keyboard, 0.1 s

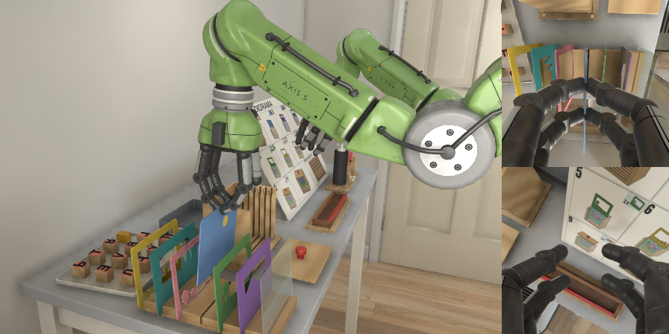R 143 247 1008, -42 91 -5, -11 0 99, 34, tips 18 -25 147, 18 25 147, -18 25 147, -18 -25 147. L -37 244 617, -7 100 3, 92 8 -38, 0, tips 18 5 145, 18 -6 145, -18 -6 145, -18 5 145. Base. Camera 427, 0 29 96, 100 -1 0

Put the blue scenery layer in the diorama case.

L> d7 r18 w1 i1 j4
